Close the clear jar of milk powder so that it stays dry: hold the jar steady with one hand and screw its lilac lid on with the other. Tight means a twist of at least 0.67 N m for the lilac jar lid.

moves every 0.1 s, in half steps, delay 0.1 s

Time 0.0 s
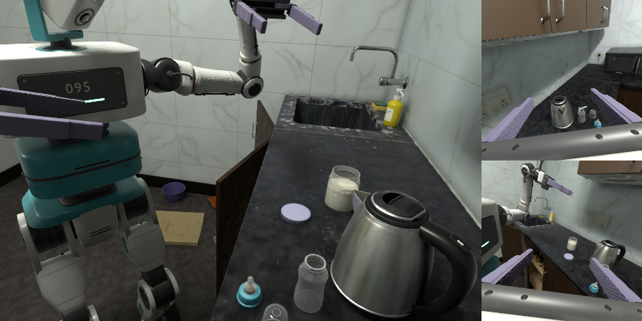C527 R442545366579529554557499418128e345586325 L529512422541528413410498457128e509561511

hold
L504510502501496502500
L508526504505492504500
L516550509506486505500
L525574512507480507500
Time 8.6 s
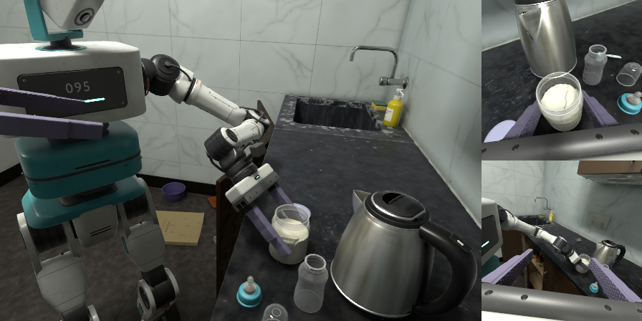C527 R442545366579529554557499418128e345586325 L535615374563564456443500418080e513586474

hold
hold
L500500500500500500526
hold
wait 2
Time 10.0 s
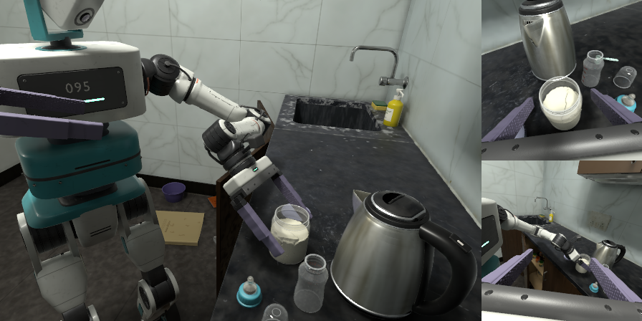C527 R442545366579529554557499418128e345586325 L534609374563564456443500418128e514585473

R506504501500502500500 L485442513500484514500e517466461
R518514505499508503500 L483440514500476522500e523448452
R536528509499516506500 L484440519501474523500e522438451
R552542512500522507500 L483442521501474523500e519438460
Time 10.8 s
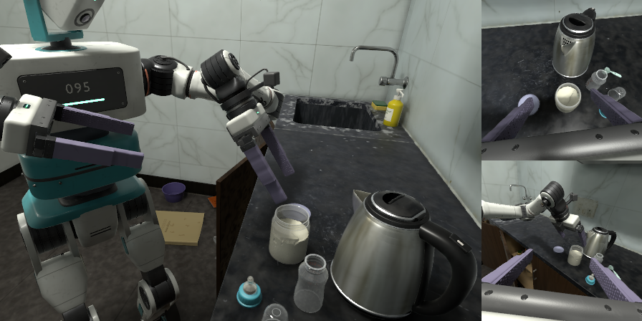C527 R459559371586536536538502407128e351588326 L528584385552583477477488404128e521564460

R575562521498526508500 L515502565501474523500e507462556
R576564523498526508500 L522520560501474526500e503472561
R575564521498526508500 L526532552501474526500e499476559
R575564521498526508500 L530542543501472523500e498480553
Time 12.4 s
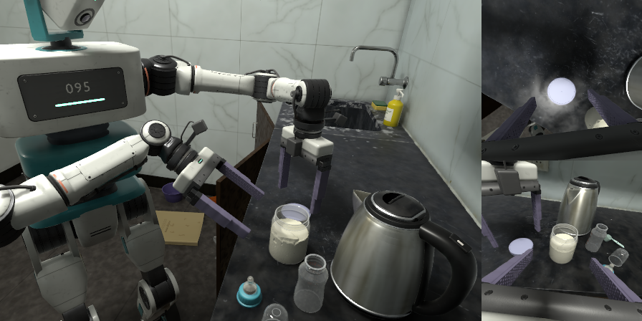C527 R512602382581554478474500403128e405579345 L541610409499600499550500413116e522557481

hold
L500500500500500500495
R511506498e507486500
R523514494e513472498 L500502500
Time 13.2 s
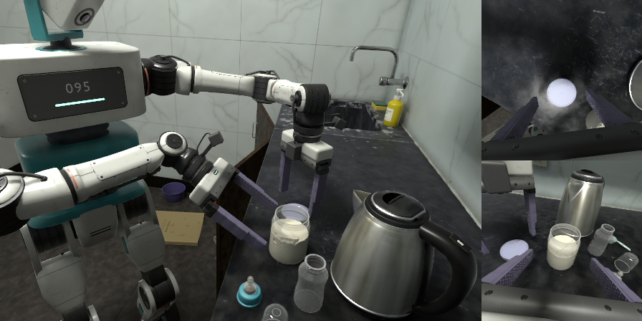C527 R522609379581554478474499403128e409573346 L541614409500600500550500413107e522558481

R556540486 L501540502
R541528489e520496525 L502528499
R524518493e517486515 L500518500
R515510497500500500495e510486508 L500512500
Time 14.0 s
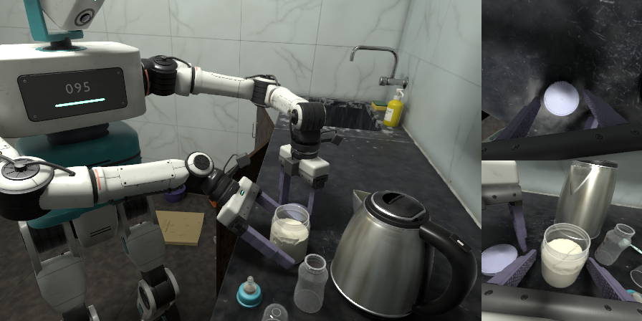C527 R535617375581554477474499404113e415572354 L541623409501600500550500413092e521561482

L500500500500500500495
R500500500500500500495
L500500500500500500495
R500500500500500500495
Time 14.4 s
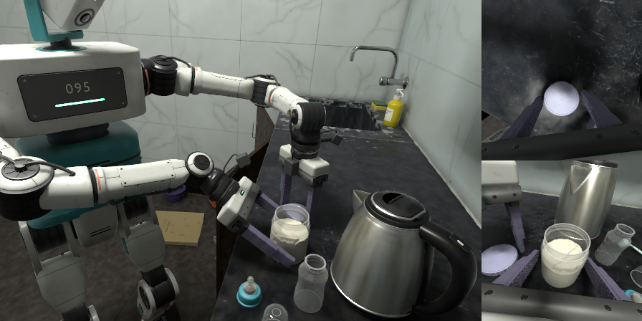C527 R535617375581554478474499404103e415572354 L541623409501600500550500413082e521561482

L500500500500500500495
R500500500500500500495
L500500500500500500495
R500500500500500500495
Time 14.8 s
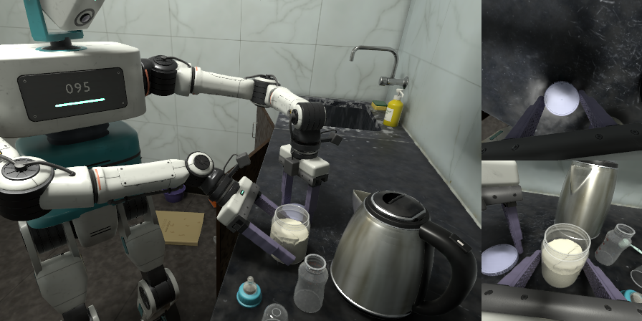C527 R535617375581554478474499404093e415572354 L541623409501600500550500413076e521561482

hold
R500500500500500500495
L500500500500500500495
R500500500500500500495
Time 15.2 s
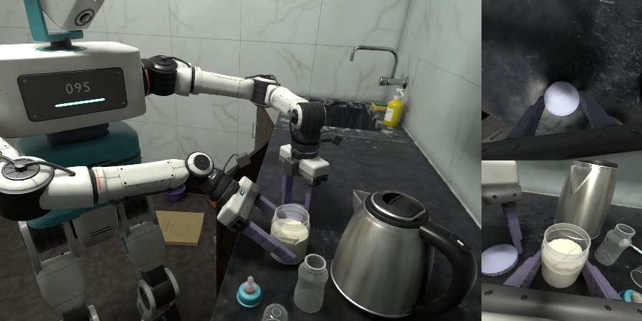C527 R535617375581554478474499404083e415572354 L541623409501600500550500413075e521561482

hold
R500500500500500500495
hold
R500500500500500500495
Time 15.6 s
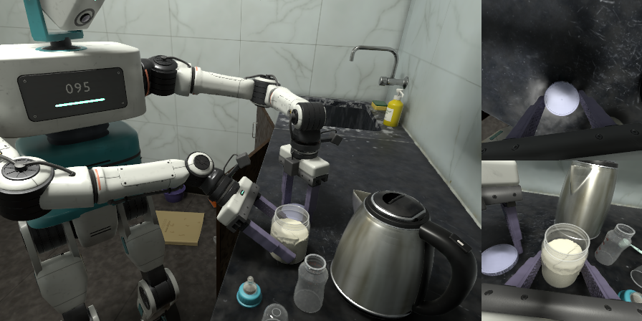C527 R535618375581555478474499404080e415572354 L541623409501600500550500413075e521561482

hold
hold
L500486500500494500500
L500468500500488500500
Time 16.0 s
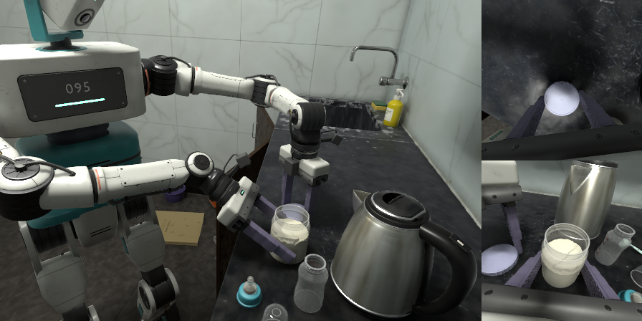C527 R535618375581555477474499404080e415572354 L541622409501600500550500413075e521561482

L500442500500480500500
L500422500498476501500
L498410497499474503500
L496408491501472502500
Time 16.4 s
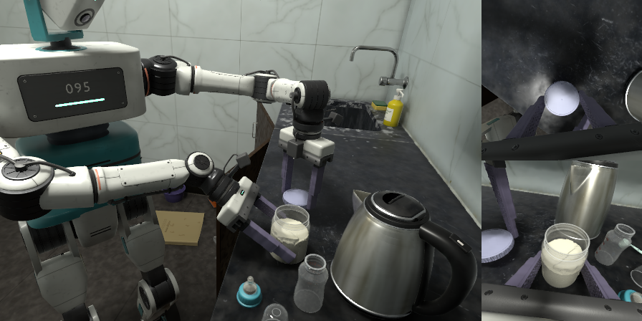C527 R535618375581555477474499404080e415572354 L541608409501600500563499422075e522557481

L490416468500474500500e508462458
L485430447500474500500e509448445
Re499500498 L479456427500474500500e503448434
L473482412500474500500e498454423
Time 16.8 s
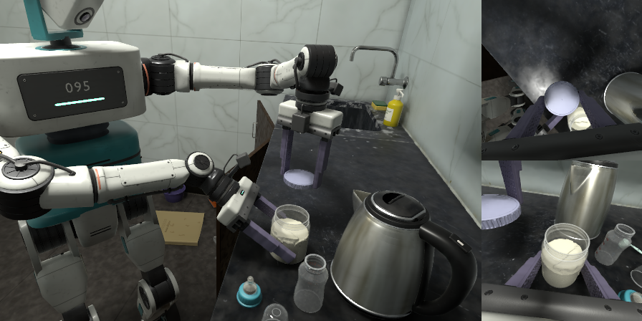C527 R535618375581555478474499404080e415572354 L538591401500600500578500437075e523549472

L471498406500474500500e493468420
L474504409497472499500e490486419
L478514430497472499500e490498444
L484522453498474501500
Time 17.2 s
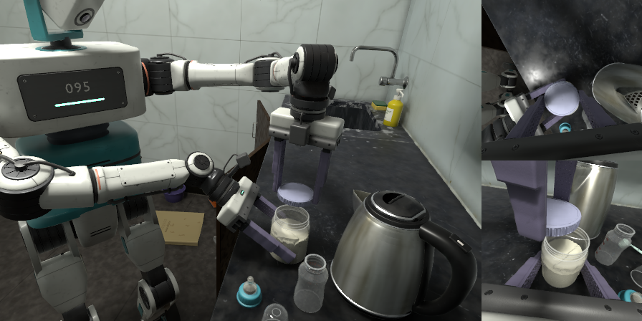C527 R535618375581555478474499404080e415572354 L532591381500600500589500455075e522542455

L493520476498480501500
L499516491499486498500
L500510500500492500500
hold
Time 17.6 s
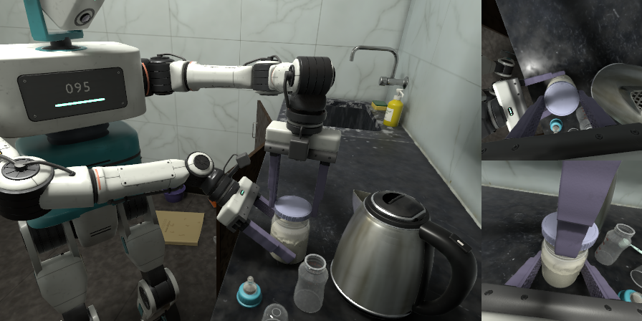C527 R535618375581555478474499404080e415572354 L531595376500600500595500468075e521543449

L500500500
hold
L500500500
L500508500
L500514500
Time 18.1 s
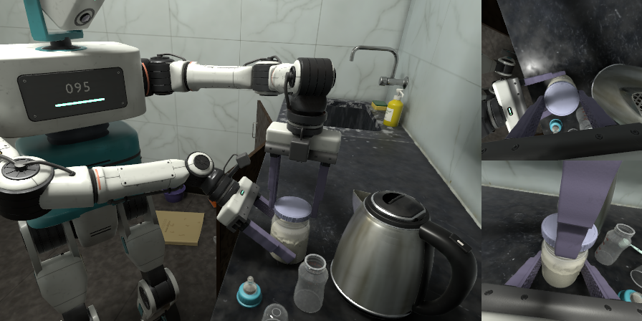C527 R535618375581555477474499404080e415572354 L531595376499600500595500468075e521543449

L502516499
L502514499499502498500
L500510500499516498500
L500502500500538500500
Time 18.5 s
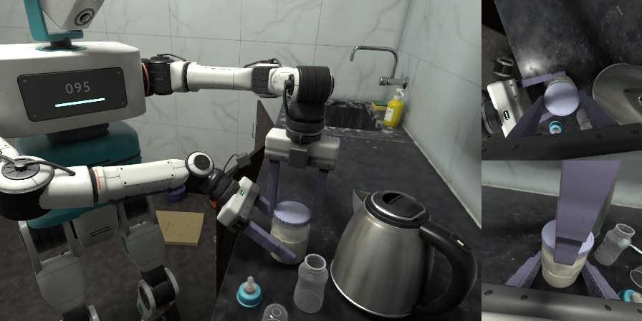C527 R535618375581555477474499404080e415572354 L531598376500600500594500466075e521545450

L500504500500568500500
L500504500500592500500
L500504500500604500500
L500504500500606500500
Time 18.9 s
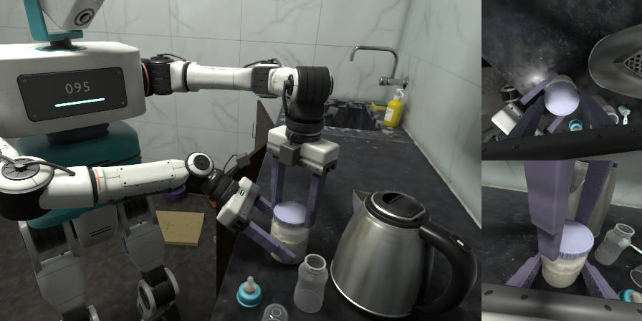C527 R535618375581554477473499404079e415572354 L531598376500600500561500421075e521545449

L500504500498606501500
L500504500500606500500
L500504500500606500500
L500504500500606500500
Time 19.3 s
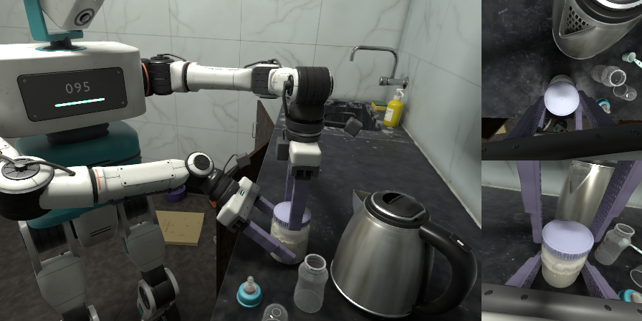C527 R535618375581554477473499404080e415572354 L531599376500600500486500401075e521545450

L500504500500606500500
L500504500500606500500
L500504500500606500500
L500502500500606500500
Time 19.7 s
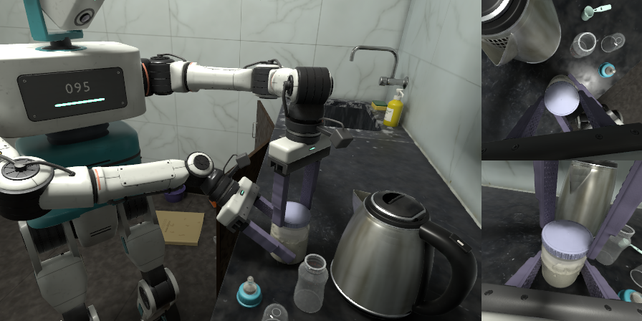C527 R534618375581554477473499404080e415572354 L531599376500600500419500442075e521545450

L500504500500606500500
L500504500500606500500
L500504500502606499500
L500504500502606499500
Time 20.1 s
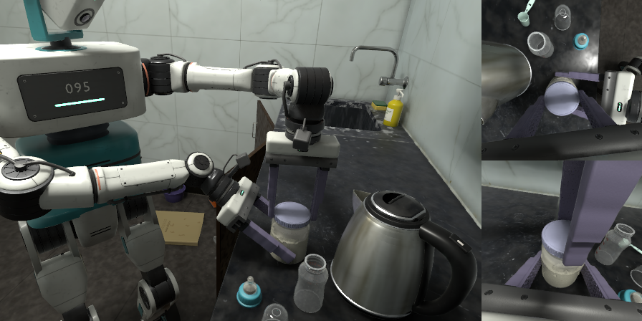C527 R535618375581554477473499404080e415572354 L531599376500600500402500518075e521546450

L500504500500606500500
L501504502500606500500
L500504500500606500500
L500504500500606500500e500494500
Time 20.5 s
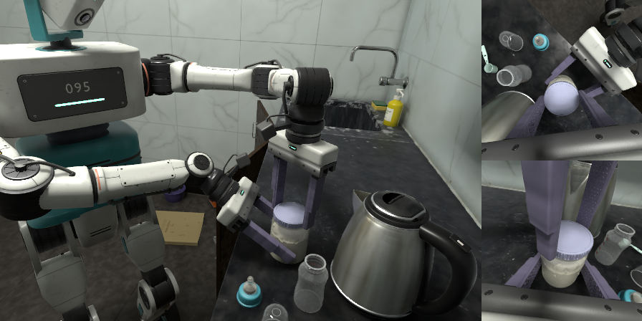C527 R535618375581554477474499404080e415572354 L531599376500600500445500584075e521546450

L500504500499606498500
L502502499499606498500
L502502499499606498500
L502502499499606498500
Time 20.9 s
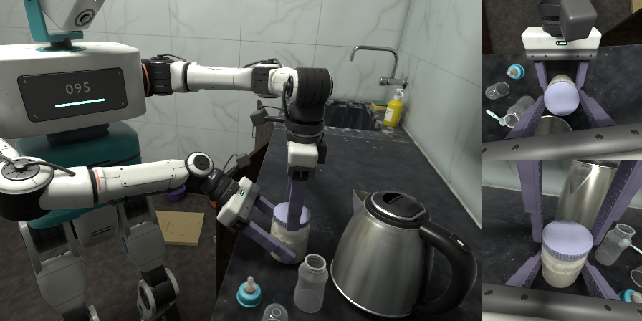C527 R535618375581554478474499404080e415572354 L531599376500600500523500597075e521545450

L502502499499606498500
L502500499499604498500
L502500499499588498500
L500500500499568498500
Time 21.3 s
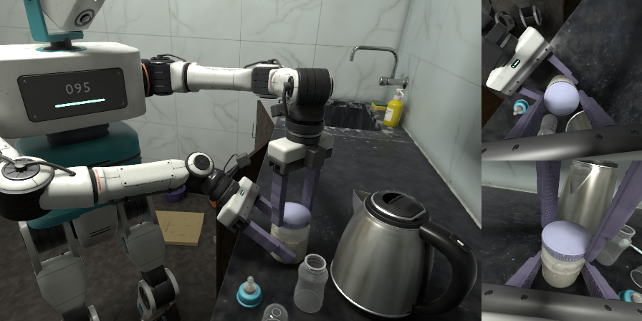C527 R535618375581554477474499404080e415572354 L531599376500600500585500553075e521545450

L500500500500538500500
L500500500500512500500
hold
hold
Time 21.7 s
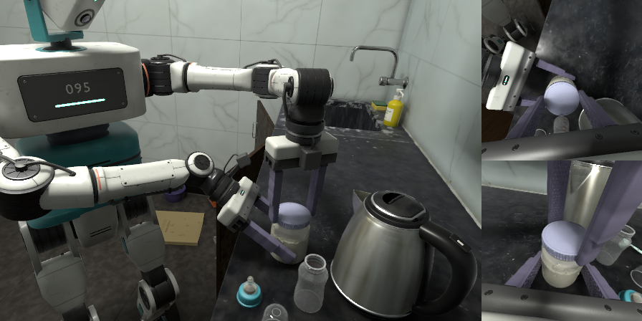C527 R535618375581554477474499404080e415572354 L531599376500600500595500531075e521545450

L500500500500500500511
hold
hold
hold
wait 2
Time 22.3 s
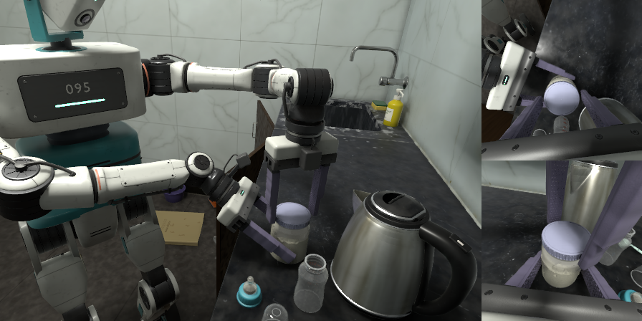C527 R535618375581554477474499404080e415572354 L531599376500600500595500531086e521545450

L500500500500476500500
L500500500500432500500
L500500500500402500500
L500500500500392500500
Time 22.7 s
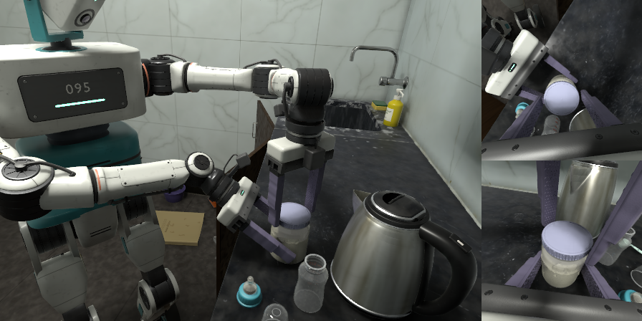C527 R535618375581554478474499404080e415572354 L531599376500600500579500561086e521545450

L500500500500392500500
L500500500500392500500e500494500
L498500501500392500500
L500498500500392500500
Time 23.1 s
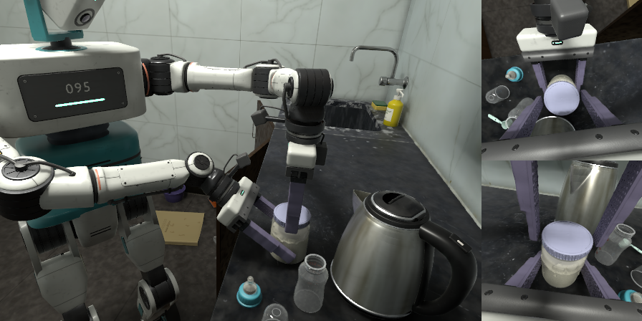C527 R535618375581554478474499404080e415572354 L531599376500600500509500600086e521545450

L500500500500416500500
L500500500500460500500
hold
L500500500
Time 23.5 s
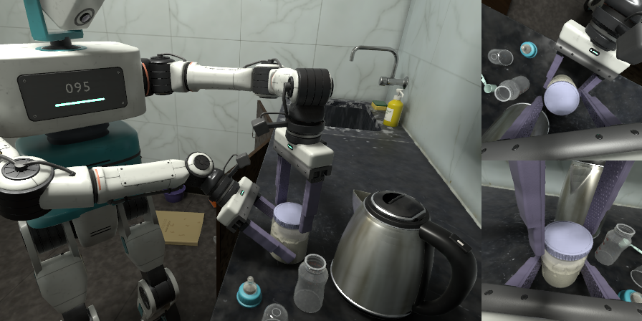C527 R535618375581554478474499404080e415572354 L531599376500600500461500592086e521545449

L500500500500500500495
hold
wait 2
L500500500500500500495
hold
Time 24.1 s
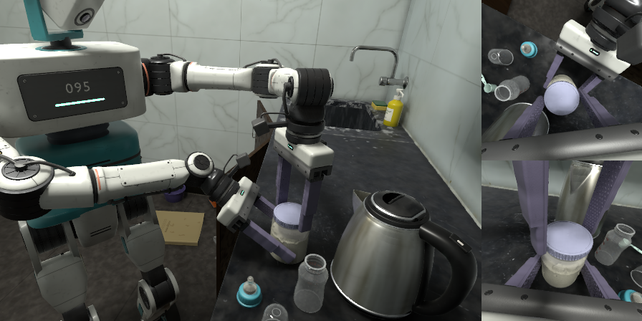C527 R535618375581554478474499404080e415572354 L531599376500600500461500592081e521545449

L500500500499500498495
hold
L500500500500522500500
L500500500500558500500
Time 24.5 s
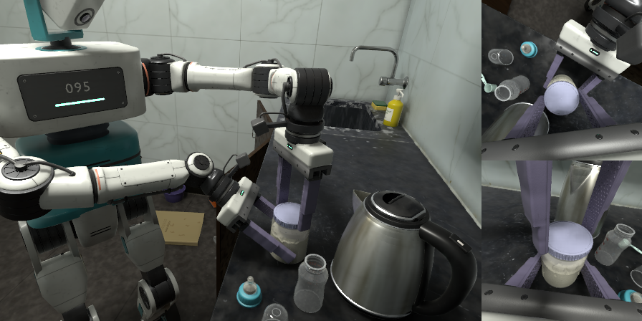C527 R535618375581554477474499404080e415572354 L531599376501600500461500592077e521545450

L500500500500574500500
L500500500500566500500
L500500500500552500500
L500500500500542500500
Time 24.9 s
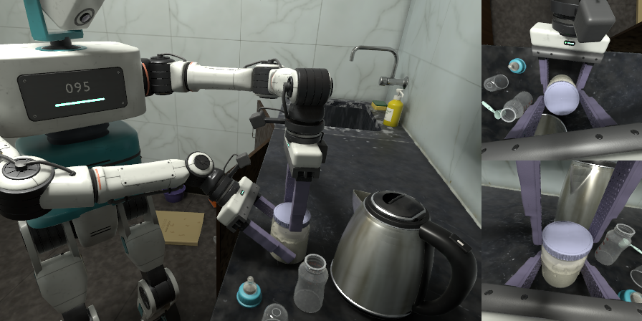C527 R535618375581554477473499404080e415572354 L531599376500600500506500600077e521545450

L500500500500532500500
L500500500500524500500
L498500501500518500500
L498500501500514500500
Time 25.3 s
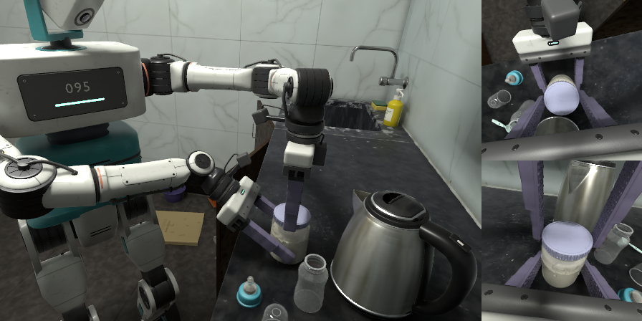C527 R535618375580555475470499404080e416572355 L531599376500600500528500596077e521545450

hold
hold
R499500503501490502525
hold
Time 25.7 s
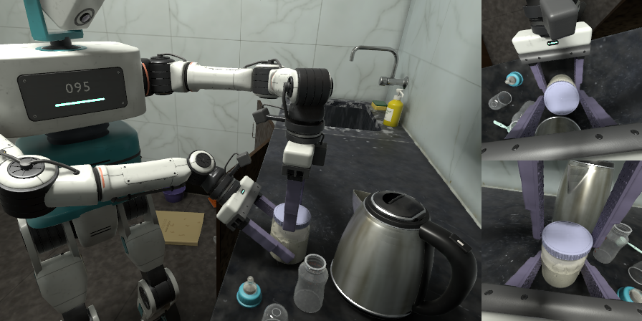C527 R534617375580554474469499405080e416572356 L531599376500600500530500595077e521545450

hold
hold
hold
R500502500502492499500
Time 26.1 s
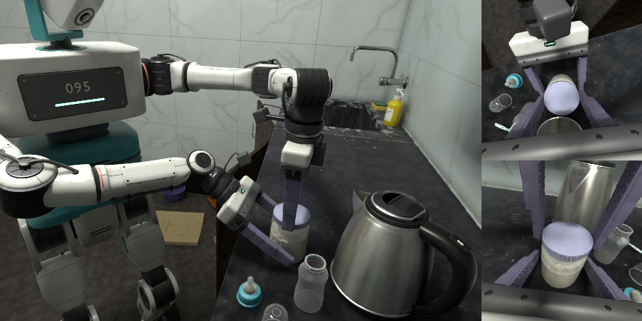C527 R534617375580555475471499404105e416572355 L531599376501600500534500594077e521545450

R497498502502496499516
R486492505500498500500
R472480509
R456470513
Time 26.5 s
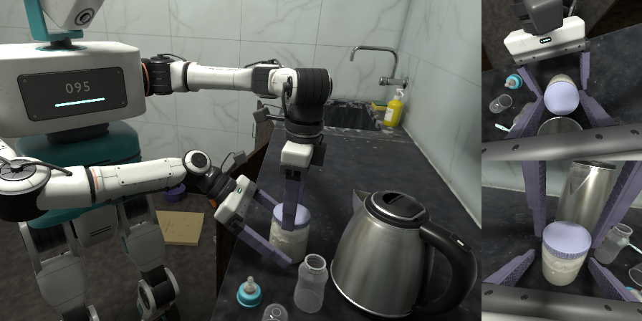C527 R532616376581555478474499404121e414571353 L531599376501600500534500594077e521545450

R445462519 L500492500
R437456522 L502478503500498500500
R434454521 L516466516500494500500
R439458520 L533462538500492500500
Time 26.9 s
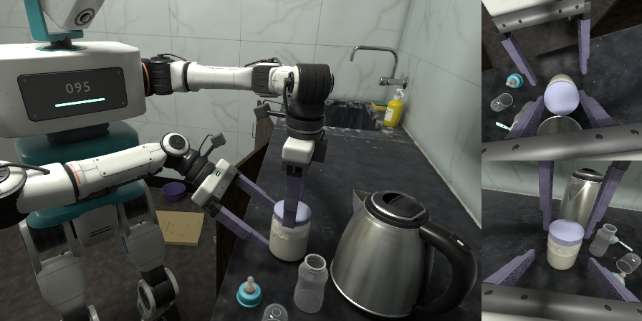C527 R520607380581554478474500403121e410570346 L532596377500600500533500594077e521544450

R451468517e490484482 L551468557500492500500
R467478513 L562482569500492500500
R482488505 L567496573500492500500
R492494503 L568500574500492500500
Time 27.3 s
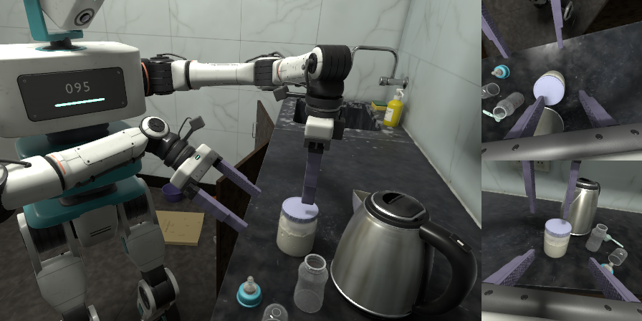C527 R510601384581554478474500403121e407567341 L543591390500600500527500596078e523542458

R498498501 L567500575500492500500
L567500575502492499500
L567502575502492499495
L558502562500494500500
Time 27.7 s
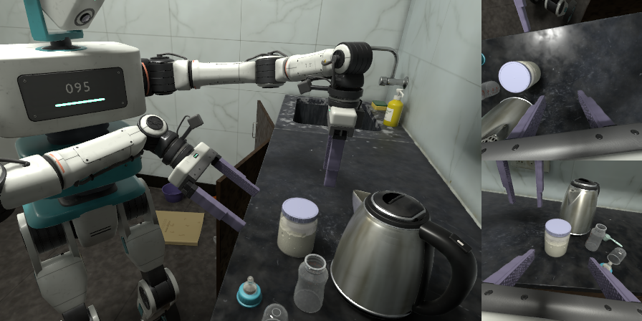C527 R510600384581555478474500403121e407566341 L558591407500600500521500598072e523543469

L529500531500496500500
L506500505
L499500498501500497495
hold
